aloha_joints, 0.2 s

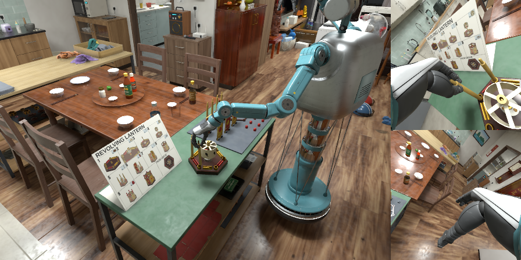R joints 121 21 -60 83 77 -115 57, 460 -109 691, 0 0 -100, 100 0 0, 96, tips 15 -12 123, 21 106 124, 4 106 125. L joints -17 49 54 66 35 -57 15, 208 811 187, 1 3 -100, -42 -91 -4, 5, tips 15 -40 124, 22 -62 127, 4 -58 126. Torso joints 403. Base. Camera -550 1433 927, 65 -51 -55, -62 -79 0
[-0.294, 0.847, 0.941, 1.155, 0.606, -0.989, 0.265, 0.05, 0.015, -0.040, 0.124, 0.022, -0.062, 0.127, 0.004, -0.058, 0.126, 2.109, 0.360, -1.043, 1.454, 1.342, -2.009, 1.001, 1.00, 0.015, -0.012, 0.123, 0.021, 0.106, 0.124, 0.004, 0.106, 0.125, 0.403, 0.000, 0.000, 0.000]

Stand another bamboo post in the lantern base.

[-0.308, 0.815, 0.955, 1.197, 0.582, -0.962, 0.280, 0.00, 0.014, -0.047, 0.121, 0.021, -0.057, 0.126, 0.005, -0.054, 0.125, 2.109, 0.360, -1.043, 1.455, 1.342, -2.009, 1.001, 1.00, 0.015, -0.012, 0.123, 0.021, 0.106, 0.124, 0.004, 0.106, 0.125, 0.403, 0.000, 0.000, 0.000]
